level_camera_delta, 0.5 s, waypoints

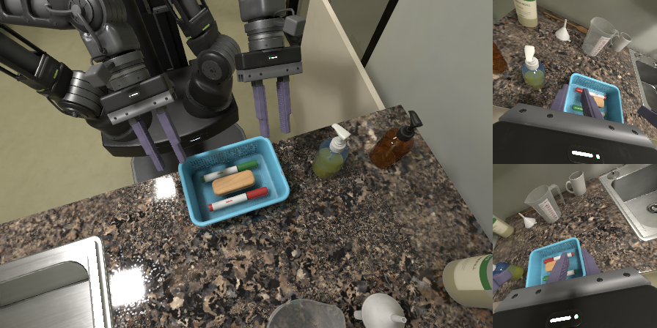R -150 491 227, 33 69 -65, -94 15 -31, 32. L 47 491 292, 12 69 -72, -94 -16 -31, 32. Camera 1547, -2 91 40, 100 2 0

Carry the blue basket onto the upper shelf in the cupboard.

R500540498 L501540498
